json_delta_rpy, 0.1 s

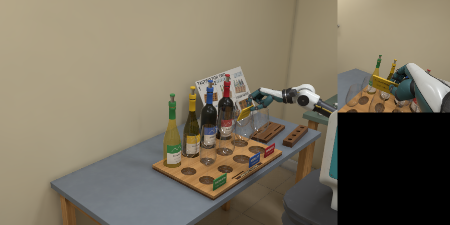R 546 -320 330, 48 47 -74, 84 0 54, 1, tips 16 43 122, 22 60 124, 4 59 123, -10 40 66, -22 39 59. Base. Camera -323 1078 989, 64 -66 -39, -72 -70 0

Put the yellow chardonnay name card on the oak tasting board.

{"arm": {"grip": 0.00}, "base": {"forward": -4.9, "left": 10.3, "turn_left": 0.0}}
